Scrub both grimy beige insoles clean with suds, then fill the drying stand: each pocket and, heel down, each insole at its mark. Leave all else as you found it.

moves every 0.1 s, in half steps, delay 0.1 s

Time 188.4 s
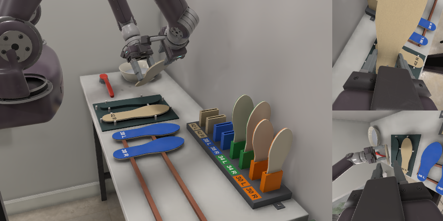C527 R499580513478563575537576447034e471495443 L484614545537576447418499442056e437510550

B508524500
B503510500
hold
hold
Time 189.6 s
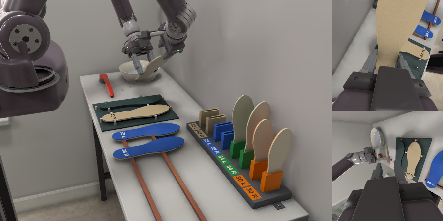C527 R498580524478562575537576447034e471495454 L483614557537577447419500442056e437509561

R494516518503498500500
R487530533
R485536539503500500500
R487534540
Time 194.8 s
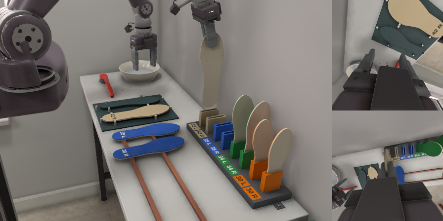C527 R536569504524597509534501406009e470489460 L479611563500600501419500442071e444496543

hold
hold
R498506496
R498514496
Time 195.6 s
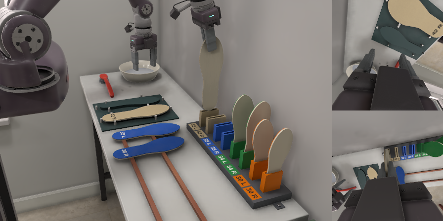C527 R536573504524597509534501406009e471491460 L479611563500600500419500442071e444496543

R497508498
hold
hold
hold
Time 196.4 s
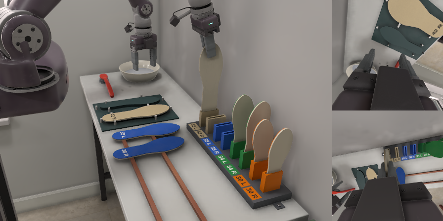C527 R536579504524597509534501406009e472493461 L479611563500600501419500442071e444496543

R497538498500498500500
R497526498
R497516498
R497510498
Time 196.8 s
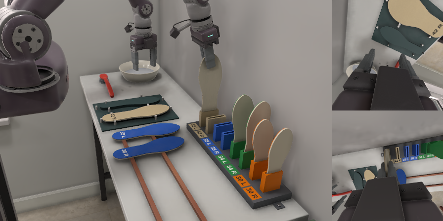C527 R536587504524597509535500406009e474497463 L479611563500600500419500442071e444496543

hold
hold
R500498497500500500519
hold
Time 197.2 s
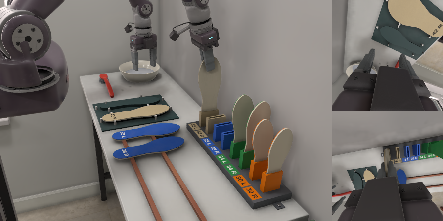C527 R536589504524597510535500406009e474497463 L478611563500600500419500442071e444496543

hold
R498498499
hold
hold
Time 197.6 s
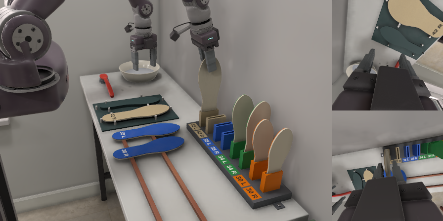C527 R536589504524597509535500406028e475498463 L479611563500600500419500442071e444496543

hold
R491476496 L498506473500490500500
R488450493 L497514445500480500500
R484428491 L498520418500470500500
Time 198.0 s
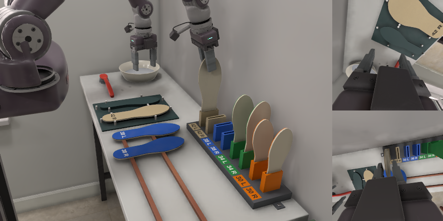C527 R535587504524597509535500406028e474496462 L479612561500600500420500440071e444496542

R487424487 L499524403498464499500
R498450466 L501528397498460499500
R514482445 L501528397498460499500
R519506442 L501528397498460499500
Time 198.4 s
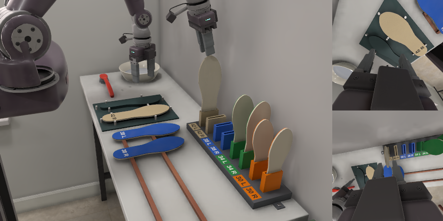C527 R533574500524596510535500406028e469488458 L478617543500600501437500422071e448497532

R517514452 L499528396498462499500
R508510470 L499528396498462499500
L496528396497460500500
L498528398497460500500
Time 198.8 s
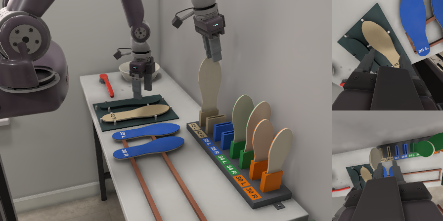C527 R537576491524597510535501406028e471488454 L479623521500600501462501408071e453501518

L499528399498460499500
L499530396498460499500
L499528396498462499500
L499528396497462500500
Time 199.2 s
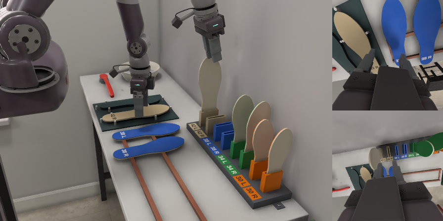C527 R537576491524597510535501406028e471488454 L479629503500600501487501401071e455506503

L499528396496460499500
L499528399497460498500
L500526402498462499500
L498522418497468500500
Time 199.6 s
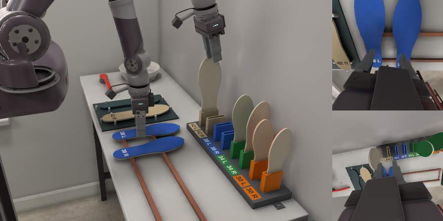C527 R537576490524597510535501406028e471488454 L479636479500600501519501402071e455513488

L497516438497476500500
L500508467
L500502490498496499500
L498498499
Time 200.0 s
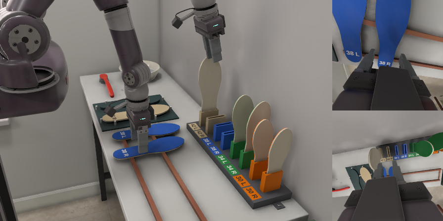C527 R537576490524597510535501406028e471488454 L479640466499600501536501407071e454519479

hold
hold
hold
R498500503 L500498503
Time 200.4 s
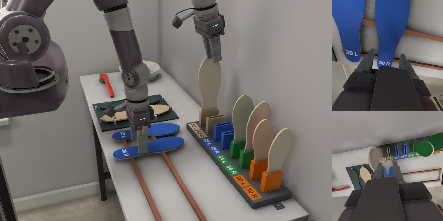C527 R537576491524597510535501406028e471488454 L479640465500600500536500407071e454518479

L499498504
hold
hold
hold
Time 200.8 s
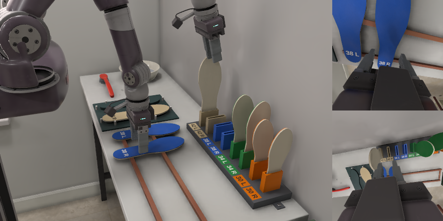C527 R537576491524597510535501406028e471488454 L479640466500600500536500407071e454518479

L498512503
L496526505
L498530503
L498526503
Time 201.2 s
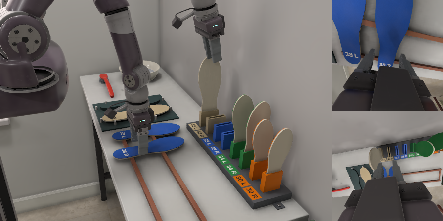C527 R537576491524597510535501406028e471488454 L479643466500600500536500407071e454521479

L499516502
hold
L497498500
L497498500500500500476
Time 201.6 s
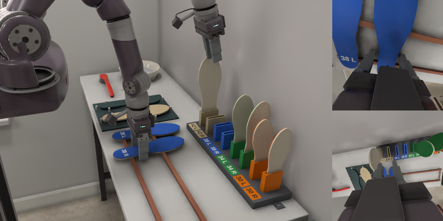C527 R537576491524597510535501406028e471488454 L479647466500600500536500407071e455524479

hold
hold
hold
hold
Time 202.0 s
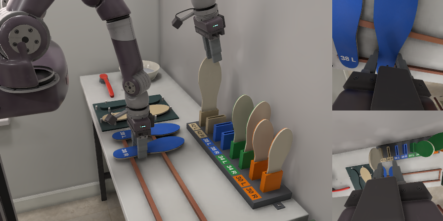C527 R537576491524597510535501406028e471488454 L479646466500600500536500407051e455524479

L497498500500500500495
hold
hold
L496476505499502502500
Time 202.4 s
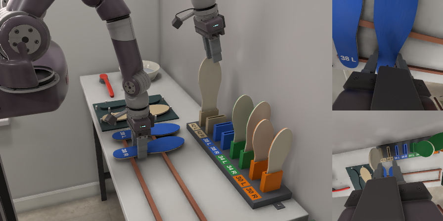C527 R537576491524597510535501406028e471488454 L479646466500600500536500407051e455524479

L493456510498506503500
L484458521494516508500
L477476530490526513500
L474484531486532512500
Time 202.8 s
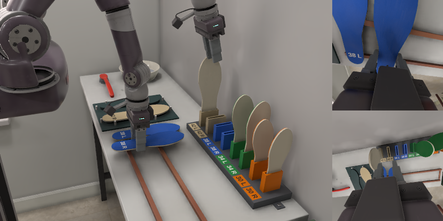C527 R537576491524597510535501406028e471488454 L478641468498600499533499406051e455518482

L475484526483532509500
L477484520480532507500
L479484514478530506500
L483482509476530502500
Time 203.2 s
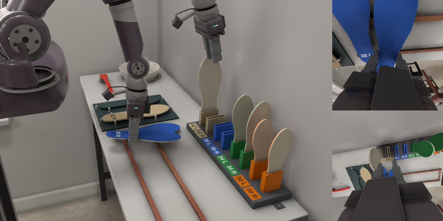C527 R537576491524597510535501406028e471488454 L473637474488598487509488401051e455515490

L486480509475528496500
L490480507475528493500
L493482502474526491500
L497480500474524488500
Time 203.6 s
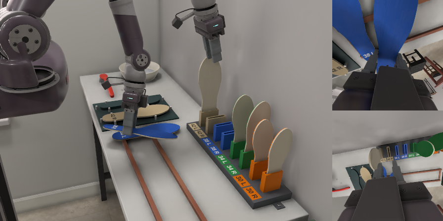C527 R537576491524597510535501406028e471488454 L470633476486595472489471405051e453514498

L499480502475524483500
L503480502477522480500
L506480502477520477500
L509478502478520476500
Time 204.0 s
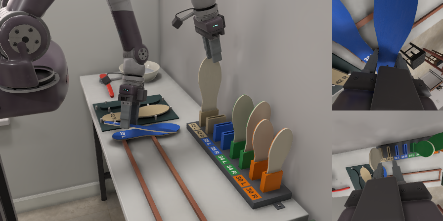C527 R537576491524597510535501406028e471488454 L471629476491590458469457415051e449513504

L512478504479518474500
L515480507483516472500
L515480507486516469500
L518478506487514467500
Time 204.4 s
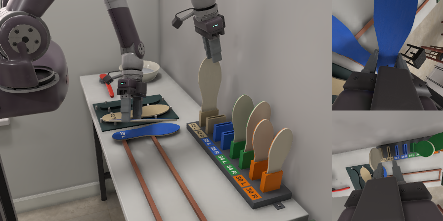C527 R537576491524597510535501406028e471488454 L473625477501584446450453427051e444513510

L520478510488512466500
L520480513491510466500e481504518
R497500498500500500506 L523480515492510464500
R492510484508498503500 L525480517495510464500
